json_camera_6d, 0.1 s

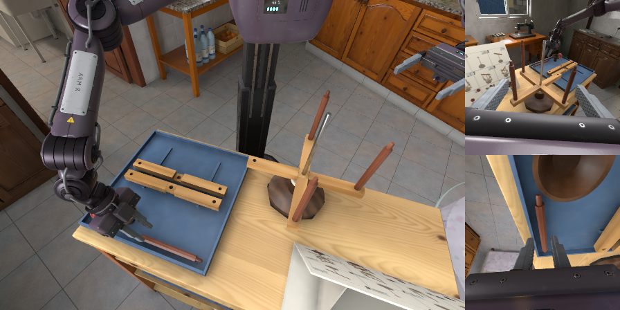R -234 199 618, 46 68 57, 34 -73 60, 27. L 467 -185 587, -88 48 -7, -43 -70 57, 110. Base. Camera 690, 1 -64 -77
{"right": {"position": [-0.234, 0.199, 0.618], "rotation": [-0.819, 0.082, 0.569, 0.342, -0.725, 0.597], "gripper": 0.027}, "left": {"position": [0.467, -0.185, 0.587], "rotation": [-0.222, -0.533, -0.816, -0.427, -0.699, 0.573], "gripper": 0.110}, "base": [0.000, 0.000, 0.000]}

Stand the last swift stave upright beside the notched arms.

{"right": {"position": [-0.229, 0.204, 0.622], "rotation": [-0.819, 0.082, 0.569, 0.342, -0.725, 0.597], "gripper": 0.022}, "left": {"position": [0.467, -0.185, 0.587], "rotation": [-0.221, -0.533, -0.816, -0.427, -0.699, 0.573], "gripper": 0.110}, "base": [0.000, 0.000, 0.000]}
